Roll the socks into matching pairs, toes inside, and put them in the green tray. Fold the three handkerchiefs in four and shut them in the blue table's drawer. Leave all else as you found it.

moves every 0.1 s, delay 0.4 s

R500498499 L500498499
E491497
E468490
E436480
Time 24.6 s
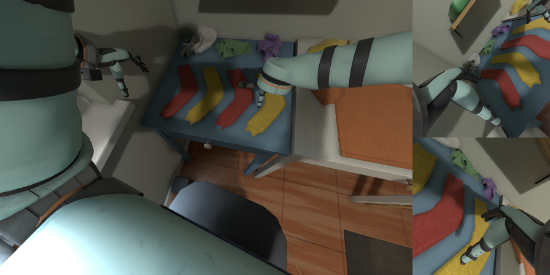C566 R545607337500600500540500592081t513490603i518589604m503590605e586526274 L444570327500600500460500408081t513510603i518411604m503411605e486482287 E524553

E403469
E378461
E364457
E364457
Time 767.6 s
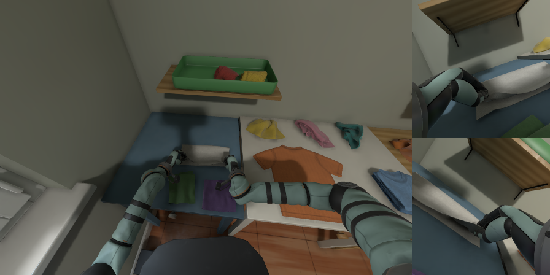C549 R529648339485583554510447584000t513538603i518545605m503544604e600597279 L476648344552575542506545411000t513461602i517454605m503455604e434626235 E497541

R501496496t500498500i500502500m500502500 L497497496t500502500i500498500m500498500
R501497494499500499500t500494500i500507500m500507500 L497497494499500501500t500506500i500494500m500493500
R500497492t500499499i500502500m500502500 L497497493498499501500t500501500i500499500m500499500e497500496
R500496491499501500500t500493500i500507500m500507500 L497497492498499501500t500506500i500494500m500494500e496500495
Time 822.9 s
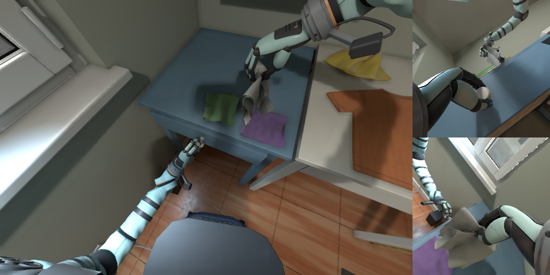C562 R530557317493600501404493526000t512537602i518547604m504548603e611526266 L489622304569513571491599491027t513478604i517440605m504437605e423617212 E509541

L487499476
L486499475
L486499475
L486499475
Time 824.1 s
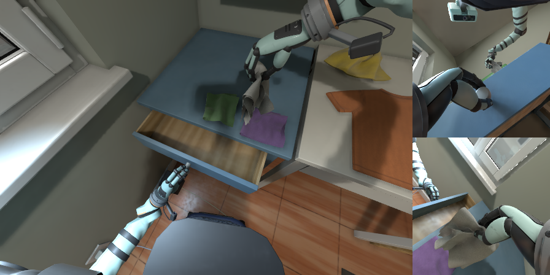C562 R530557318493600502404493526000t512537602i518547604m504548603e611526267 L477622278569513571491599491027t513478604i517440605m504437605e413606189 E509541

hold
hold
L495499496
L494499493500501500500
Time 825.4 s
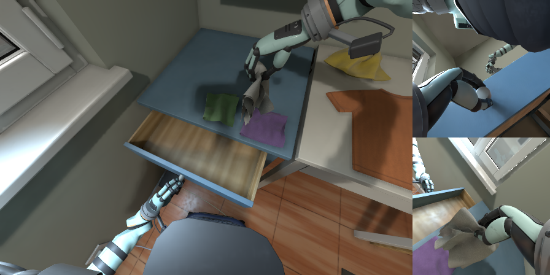C562 R530557318493600502404493526000t512537602i518547604m504548603e611526267 L472622268573513567490599491027t514478605i518440605m504437605e408600184 E509541

hold
R496499493500501500500
R494499486
R491499477500502500500
R487500470500504499500
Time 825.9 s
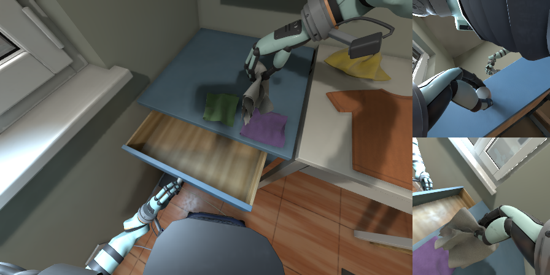C562 R530557318493600502404493526000t512537602i518547604m504548603e611526267 L471622266574514566490599491027t514478605i518440605m504437605e407599184 E509541

R485501465500504499500
R485501463500504500500
R487502464499505500500
R488504467499504499500
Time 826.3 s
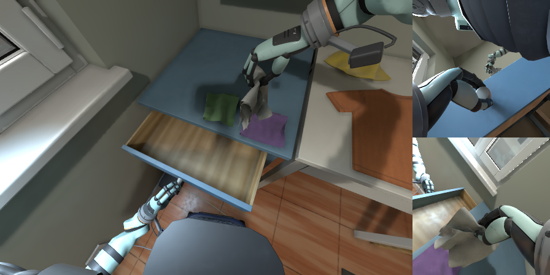C562 R527557310494600502405493529000t512537602i518547604m504548603e613524264 L471622266574514566490599491027t514478605i518440605m504437605e407599184 E509541

R490508472499504498500
R491512475499504498500
R493519476498504498500
R494524478498503498500
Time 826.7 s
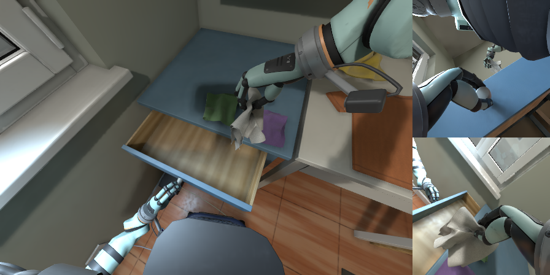C562 R522559295495600502407494536000t512537602i518547604m504548603e614521262 L471622266574514566490599491027t514478605i518440605m504437605e407599184 E509541

R495526484499502498500
R496526490499502498500
R496526494
R496526497
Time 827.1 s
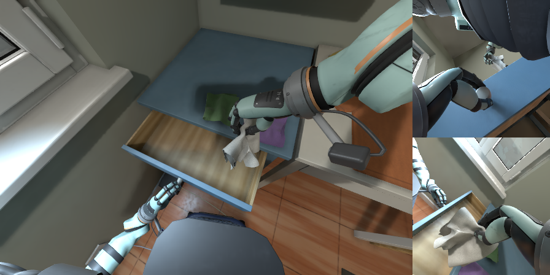C562 R519566284498600501409498542000t512537602i518547604m504547603e613521263 L471622266574514566490599491027t514478605i518440605m504437605e407599184 E509541

R495526501
R494526502e495518509 Lt500479493i500514497m499507498
R494525502
R493523502
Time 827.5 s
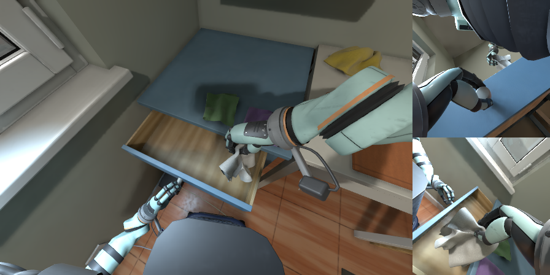C562 R517579281500600500410500544000t513537602i518547604m504547603e611528267 L471622266574514566490599491027t514478605i518440605m504437605e407599184 E509541

R492520502
R492517503
R490515504
R488513505
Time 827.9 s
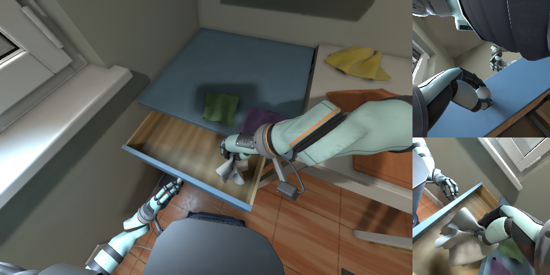C562 R516589281500600499410500544000t513537602i518547604m504547603e609534270 L471621266574514566490599491027t514478605i519440605m503437605e407599184 E509541

R486512505
R485511506
R485510506
R485510506
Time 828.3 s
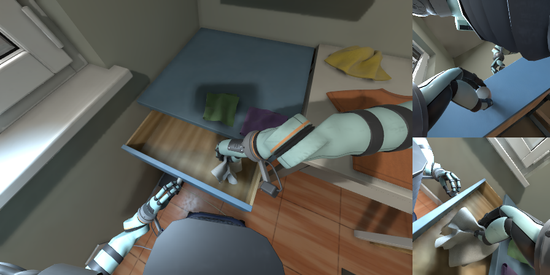C562 R511599283500600499410500544000t513537602i518547604m504547603e604543274 L471621266574514566490599491027t514478605i519440606m502437605e407599184 E509541

R485510506
R486510506
R486511505
R485511506
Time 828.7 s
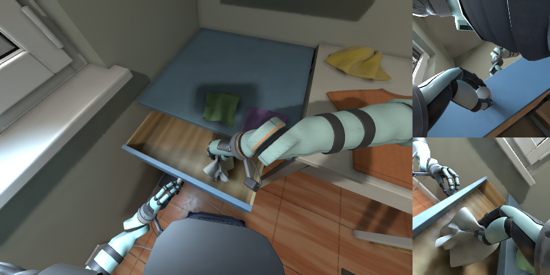C562 R505604286500600499410500544000t513537602i518547604m504547603e598548278 L471621266574514566490599491027t514478605i519440606m502437605e407599184 E509541

R485510506
R486510506
R485510506
R485509506 Lt499479493i499514496m501507498
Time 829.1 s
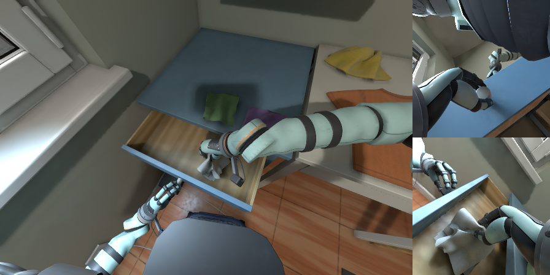C562 R500609289500600499410501544000t513537602i518547604m504547603e593552280 L471621266574514566490599491027t514478605i519440606m502437605e407599184 E509541

R485509506
R485509506
R485508506
R484508506
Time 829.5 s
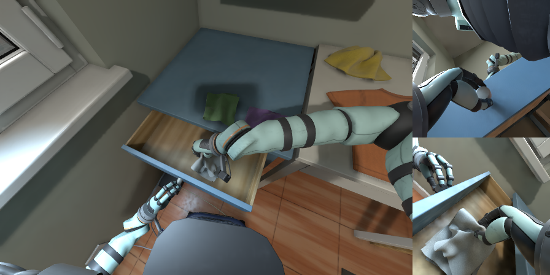C562 R493615293500600499410501544000t513537602i518547604m504547603e585557282 L471621266574514566490599491027t514478605i519440606m502437605e407599184 E509541

R484508507
R484508507
R484507507
R484506507
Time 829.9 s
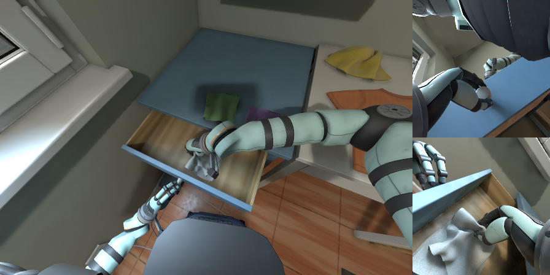C562 R486619296500600499410501544000t512537602i518547604m504547603e578561284 L471621266574514566490599491027t514478605i519440606m503437605e407599184 E509541

R482505508
R480505508
R479504509
R480504509
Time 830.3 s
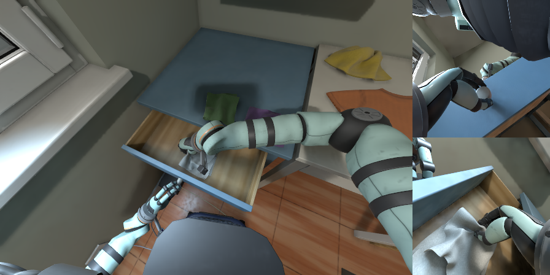C562 R479623299500600499410501544000t512537602i518547604m504547603e571564284 L471621266574514566490599491027t514478605i519440606m503437605e407599183 E509541

R484503507
R489501504
R494499501
hold
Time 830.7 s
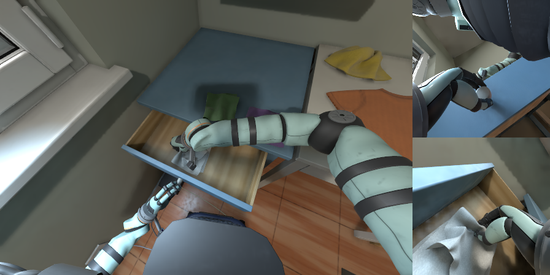C562 R470626303500600499410501544000t513537602i518547604m504547603e561565285 L471621266574514566490599491027t514478605i519440606m503437605e407599183 E509541

hold
hold
R497499501
R492500503
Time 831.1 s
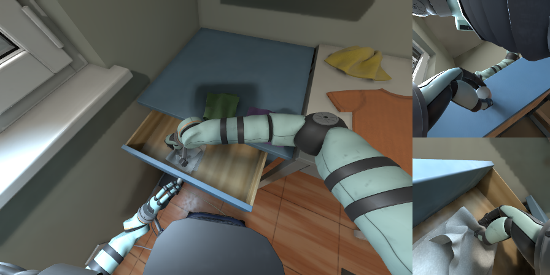C562 R466627305500600499410500544000t512537602i518547604m504548604e558566285 L471621266574514566490599491027t514478605i519440606m503437605e407599183 E509541

R487501505
R484501508
R482501508
R481502508
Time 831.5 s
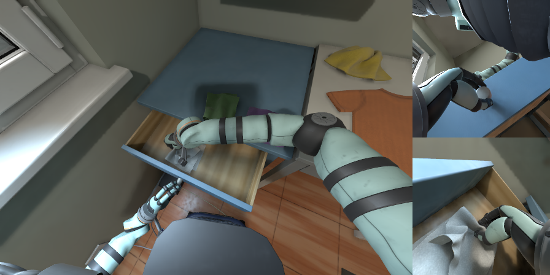C562 R465627306500600499410500544000t512537602i518547604m504548604e557566285 L471621266574514566490599491027t514478605i519440606m503437605e407599184 E509541

R482502507
R484503507e479499496
R485503507e479499495
R485503507500500499500
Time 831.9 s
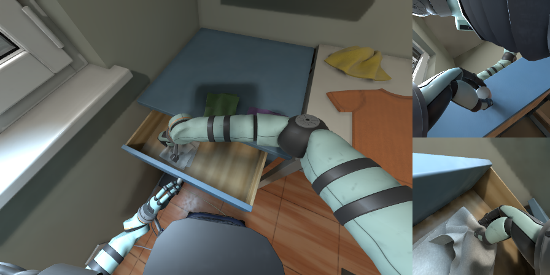C562 R458628309500600499410501544000t512537602i518547604m504548604e550566284 L471621266574514566490599491027t514478605i519440606m503437605e407599184 E509541

R486504506500500498500
R488504505500500498500e478499493
R491504504e483498494
R494505503e488499495
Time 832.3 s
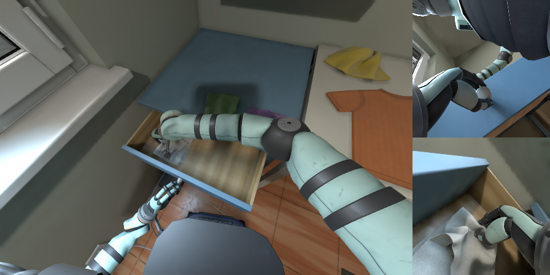C562 R450629314501600499410501544000t512537602i518546604m504548604e538566282 L471622267574514566490599491027t514478605i519440606m503437605e407600184 E509541

R497505501e493501497
hold
R500504499500500499500
hold
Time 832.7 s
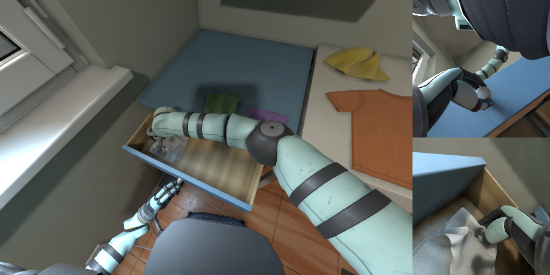C562 R446629316502600498410503544000t512537602i518546604m504548604e530564280 L471622267574514566490599491027t514478605i519440606m503437605e407600184 E509541

hold
hold
hold
R501504499501500501500
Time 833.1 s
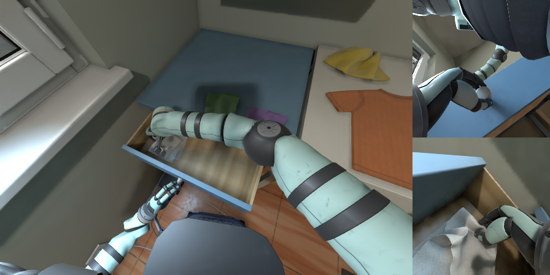C562 R445629316503600498410503544000t512537602i518546604m504548604e530563280 L471622267574514566490599491027t514478605i519440606m503437605e407600184 E509541

R502504499t502510496i499492497
Rt502508497i499493498m500498499
R503504498500500500500t502507497i499494498
R504504498500500501500t502503499i499496499m500499500
R504505498t501495501i499502500m500502501
R504504498501500500500t501489502i500506501m500505501
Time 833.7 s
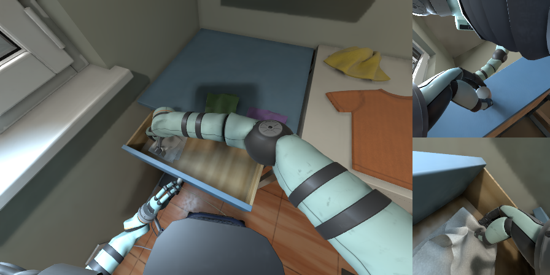C562 R446629316502600499410502544000t512537602i518546604m504548604e531563280 L471622267574514566490599491027t514478605i519440606m503437605e407600184 E509541

R505504498501500500500t501489503i500506501
R505504498t501485503i500509501m499507501
R504504498500500500500t501485503m499506501
R504505498t501481503i499510501m499508501
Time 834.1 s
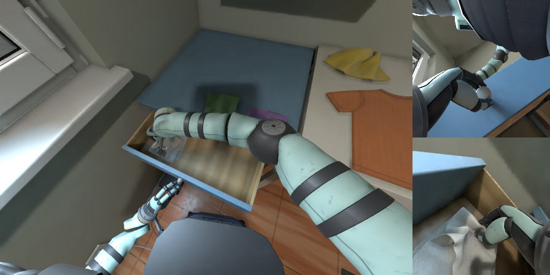C562 R446629315500600499410500544000t512536602i518548604m504549604e533564281 L471622267574514566490599491027t514478605i519440606m503437605e407600184 E509541

R504505498t500482503i499508501
R504505498t500479502i499509501m500509501
R504505498t500479501i500507500
R504505498t500477501i500508500m500508500
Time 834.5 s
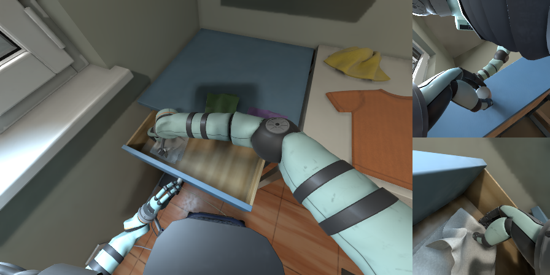C562 R447629315499600500410499544013t513530603i518555605m503555605e535563281 L471622267574514566490599491027t514478605i519440606m503437605e407600184 E509541

R504505498t500479500
R504505498t500480500i501502500m501507500
R505505498t501482499
R505505498t501487499
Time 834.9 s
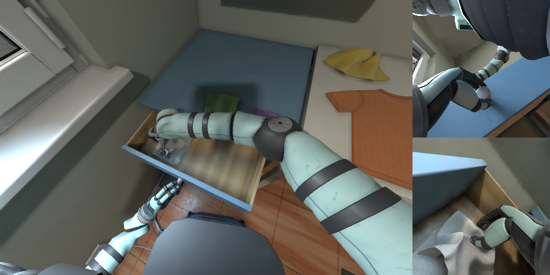C562 R448628315500600500410500544032t513519604i517564605m503563605e536563282 L471622267574514566490599491027t514478605i519440606m503437605e407600184 E509541

R504505498t501495500i500499500m500501500
R504505498t500512501i500494500m500497500 Lt498479493i498515496m501507499
R504504497t500520501i499490499m500494500
Rt500525499i499488498m500492499
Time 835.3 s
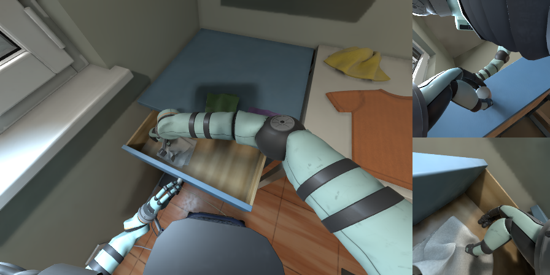C562 R449628314500600500410500544057t513500604i518568605m504569605e537563282 L471622267574514566490599491027t514478605i519440606m503437605e407600184 E509541

R502505499t501524498i500489498m500494499
Rt500505500i500508501m500503500
hold
Rt501495501
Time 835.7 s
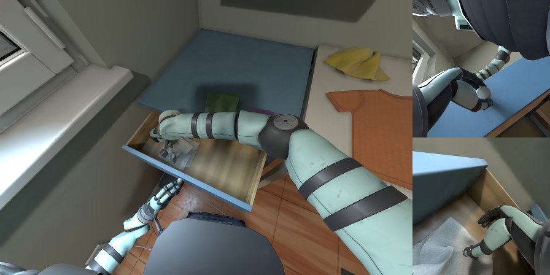C562 R450628313500600500410500544050t512503604i518563605m504567605e538563283 L471622267574514566490599491027t514478605i519440605m504437605e407600184 E509541

Ri500506500
Rt501495501
Ri501504500
Rt502495501i500501500
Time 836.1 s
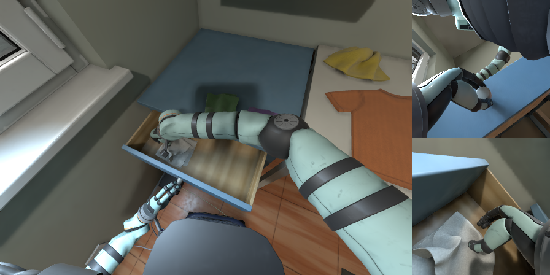C562 R451628313500600500410501544040t512513604i517565605m504567605e538563283 L471622267574514566490599491027t514478605i519440606m504437605e407600184 E509541

Rt502494501
Ri500499500
Rt502493501
Ri500499500
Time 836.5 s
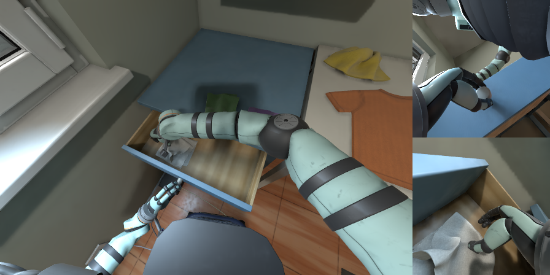C562 R450628313500600500410501544044t512512604i518570605m504568605e538563283 L471622267574514566490599491027t514478605i519440606m504437605e407600184 E509541

Ri500499500
R502502499
R502496499500500499500t502494500
R502488499499500498500t501502500i500498500
R501480499499500498500t500511499i500494500m500498500
R502480497499500498500t499504499i500498500m500499500
R503486495t499503499i500497500m500497500
R504491490t499497500i500502500m500499500
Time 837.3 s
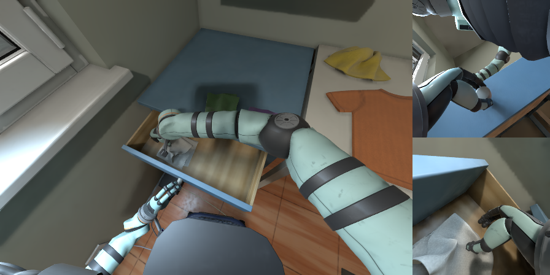C562 R451627313502600499410502544049t514507605i518569605m504568605e538561283 L471622266574514566490599491027t514478605i519440606m504437605e407599184 E509541

R506493485500500501500t499499500i500501500
R507494480501500502500
R508495478501500503500e515495505
R507496480501500502500
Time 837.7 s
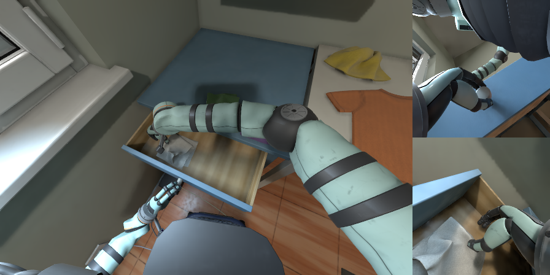C562 R452620312504600498410505544040t513514604i518565605m504566605e540556285 L471622266574514566490599491027t514478605i519440606m504437605e407599184 E509541

R504497485501500501500
R502498491500500501500
hold
hold
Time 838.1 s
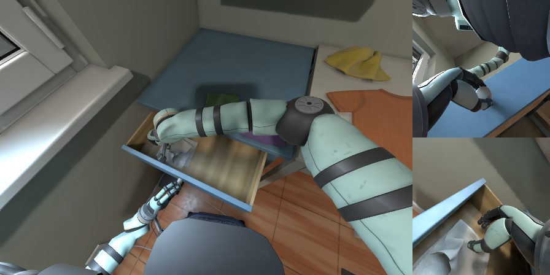C562 R455618303501600500410501544041t512513604i518566605m504566605e547554287 L471621266574514566490599491027t514478605i519440606m504437605e407599184 E509541

hold
hold
R501499499
R501500499
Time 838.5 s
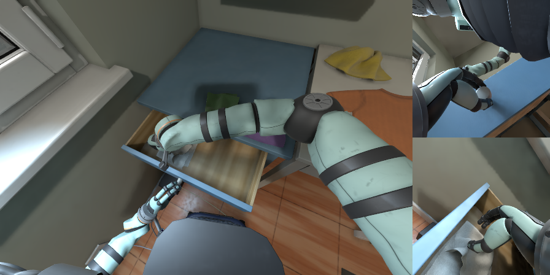C562 R455617300500600500410500544041t512513604i518566605m504566605e548554287 L471621266574514566490599491027t514478605i519440606m504437605e407599184 E509541

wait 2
Ri500499500
R499501499500501499500t500503500i500498500
R498504499499502498500t501508499i500495499m500498500
R496506499498504497500t500505500i500495500m500496500
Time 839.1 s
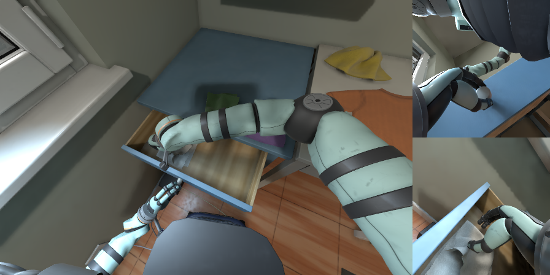C562 R456618300500600500410500544041t512513604i518566605m504566605e548554287 L471621266574514566490599491027t514478605i519440606m504437605e407599184 E509541

R495508499498505497500t500504500i500495500
R496509500499504497500t500502501m500496501
R497509500499503497500t500499500i500500501m500498500
R498508499499502497500t500504500i500497500
R500507499499501498500t500501500i500499500m500498500
